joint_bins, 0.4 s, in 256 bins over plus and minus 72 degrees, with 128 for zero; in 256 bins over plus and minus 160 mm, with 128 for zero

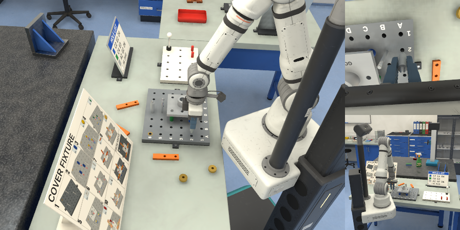R joints -62 17 139 0 24 0, 217 300 940, 0 -1 -100, -89 46 0, 15. Torso joints 543. Base. Camera -497 773 1816, 63 -34 -70, -44 -90 4

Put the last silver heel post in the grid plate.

128 132 128 129 124 127 17 128 128 128 128
